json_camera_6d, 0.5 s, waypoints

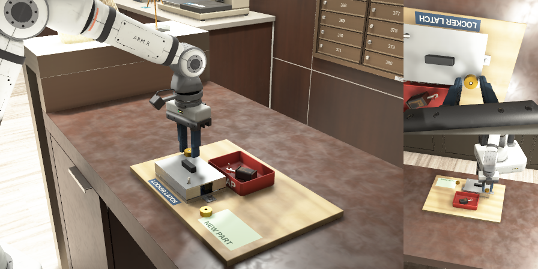R -30 37 1126, 1 91 40, -69 -29 67, 33. Camera 560, -2 -91 -40
{"arm": {"position": [-0.030, 0.037, 1.126], "rotation": [-0.728, 0.287, -0.623, -0.686, -0.285, 0.670], "gripper": 0.033}}

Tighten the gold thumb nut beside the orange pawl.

{"arm": {"position": [-0.030, 0.036, 1.126], "rotation": [0.068, 0.399, -0.914, -0.998, 0.043, -0.055], "gripper": 0.033}}
